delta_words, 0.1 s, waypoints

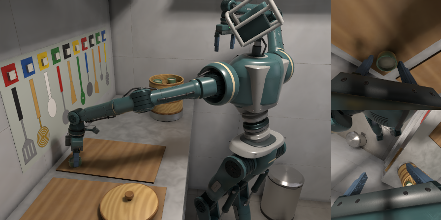R 315 261 1378, 0 100 0, -80 0 -60, 110. L -397 677 953, -15 99 -7, 35 -1 -94, 68. Base. Camera 711, 0 41 91, 100 -1 0

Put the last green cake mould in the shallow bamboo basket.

R down 1 L right 0 tipaway 0 close 22 B500500500
